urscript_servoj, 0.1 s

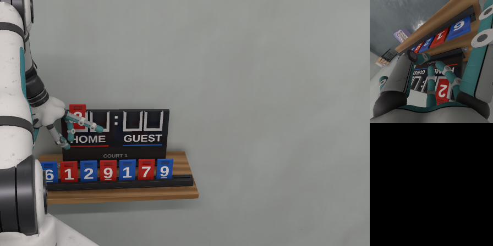R joints -51 48 86 -35 51 28, 530 403 162, 34 -28 -90, 69 73 4, 20, tips 0 -18 147, 113 -37 129, 11 14 147, -10 14 146, -113 -37 129. Torso joints 789. Base. Camera -264 -520 892, 74 48 -47, 58 -81 9
servoj([-0.8878, 0.8391, 1.5036, -0.6031, 0.8896, 0.4910])
rq_move(223)
set_thumb([0.000, -0.018, 0.147])
set_index([0.113, -0.037, 0.129])
set_middle([0.011, 0.014, 0.147])
set_ring([-0.010, 0.014, 0.146])
set_little([-0.113, -0.037, 0.129])
set_torso([0.789])
set_base([0.000, 0.000, 0.0000])

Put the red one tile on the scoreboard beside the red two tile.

servoj([-0.8975, 0.8744, 1.5189, -0.6221, 0.8505, 0.5341])
set_thumb([0.000, -0.019, 0.146])
set_index([0.112, -0.037, 0.129])
set_ring([-0.010, 0.014, 0.147])
set_base([0.000, 0.000, -0.0006])
